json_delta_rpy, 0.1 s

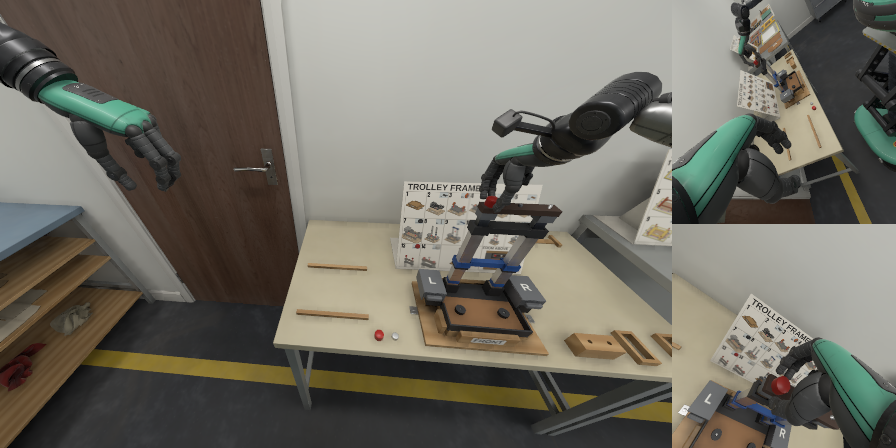R 548 -285 1121, -1 1 -100, 100 -4 -1, 31, tips 15 24 124, 24 70 125, 6 70 125, -10 39 64, -21 39 59. L 408 335 1211, 0 0 -100, -17 99 0, 38, tips 15 -20 125, 24 -73 125, 7 -74 126, -10 -40 66, -21 -39 60. Base. Head 5 35. Camera 117 9 1375, 78 7 -62, 9 -100 -1

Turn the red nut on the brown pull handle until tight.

{"right": {"rotation": {"roll": -0.1, "pitch": -0.2, "yaw": 8.6}, "ring": {"ring_x": -0.2, "ring_y": 1.0, "ring_z": 1.0}}}
